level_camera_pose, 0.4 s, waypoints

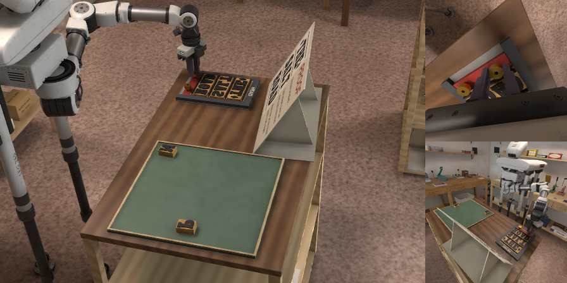R -125 1176 1939, 1 100 0, 61 -1 79, 24. Base. Camera 1226, -3 61 79, 100 5 0
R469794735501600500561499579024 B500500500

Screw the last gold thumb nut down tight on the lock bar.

R469794735501600500600499501014
